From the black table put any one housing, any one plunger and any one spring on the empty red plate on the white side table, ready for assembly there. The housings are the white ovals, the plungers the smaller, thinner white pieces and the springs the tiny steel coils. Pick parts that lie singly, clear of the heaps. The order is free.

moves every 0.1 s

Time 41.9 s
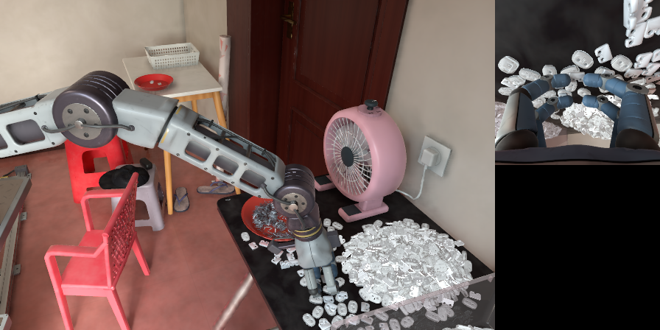C533 R545665393534594496511500599016t518484631i518516631m482514631r482486631e436571406

Rt500499499i500498499m500498499r500502499
Rt500501498i500495497m500496497r500504497
Rt500502498
Rt500505498i500494498m500495498r500505498
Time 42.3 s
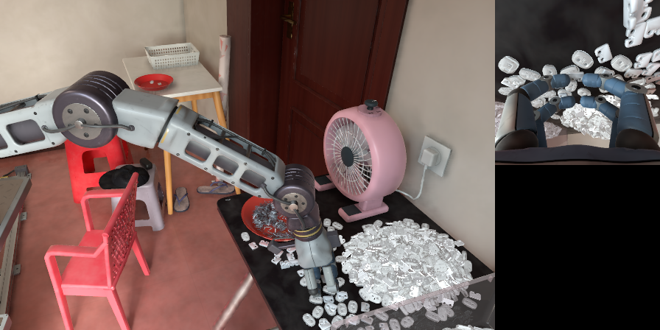C533 R545665393534594496511500599016t518483630i518515630m482511629r482489629e436571406

Rt500504499i500495499m500498500r500502500
Rt500503499i500496499
R500501500
hold
R500499500
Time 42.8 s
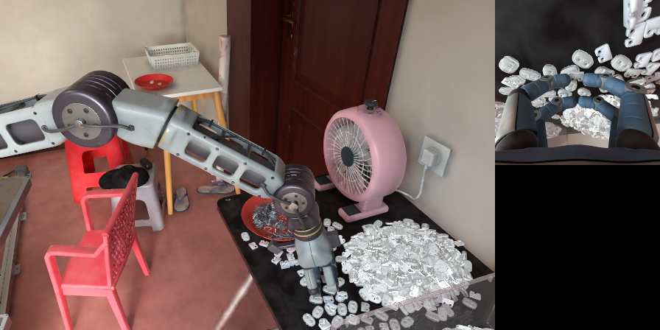C533 R545664393534594496511500599015t518484631i518515631m482509628r482491628e436571406

R500496500t500503498i500495497
R500493500t500503499i500496498
R500491500
R497492500500495501500
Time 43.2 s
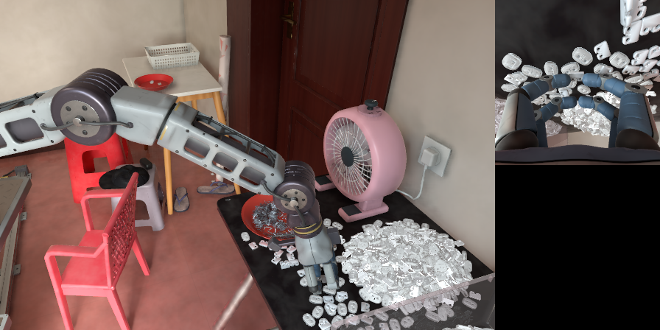C533 R545662393534594496511500599015t518484631i518515631m482509628r482491628e435570406

R491492499500485502500
R486494497500477502500
R485497497501472501500
R485501498501469501500t500503498i500495497
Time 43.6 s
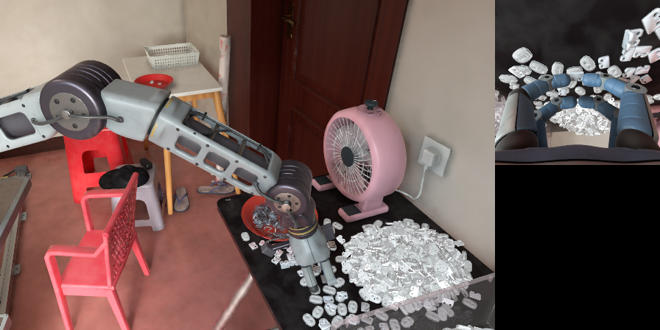C533 R541660393532595503489500599015t518484631i518515631m482509628r482491628e433565403

R486500497501468500500t500504498i500494497m500499500r500501500
R486502498501470499500i500493496m500498499r500502499
R486504498501473498500t500505497i500492496m500497499r500503499
R489505499501480498500
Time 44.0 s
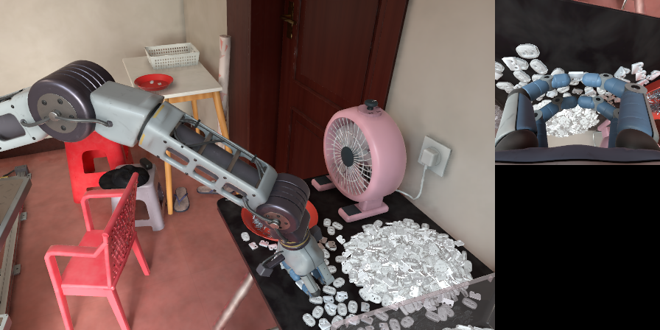C533 R534661392528594519445500583015t518484631i518515631m482507628r482493628e432564398

Rt500503498i500495497m500501500r500499500
Rt500502499i500496498m500503501r500497501
hold
hold
